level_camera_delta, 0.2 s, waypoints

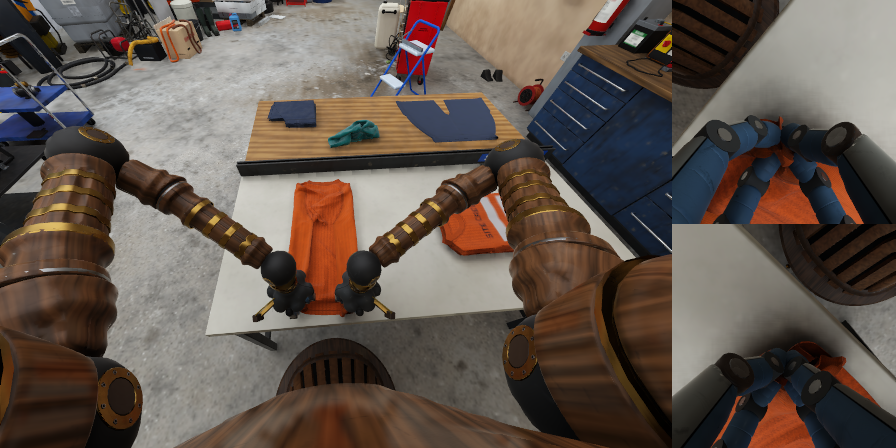R 65 773 216, 0 100 0, -100 0 -4, 5, tips 0 -7 180, 6 3 182, -5 18 179, -17 0 175. L -134 774 216, 0 100 0, -100 0 -4, 5, tips 0 9 179, 14 -3 179, -1 -16 176, -16 -1 175. Base. Head -5 55. Camera 815, 0 82 57, 100 0 0

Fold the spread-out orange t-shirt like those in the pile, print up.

R501499486500500500495t500533475i448497459m505456466r535500473 L500499485500500500495t500469477i456504464m501536472r533500475 E499500
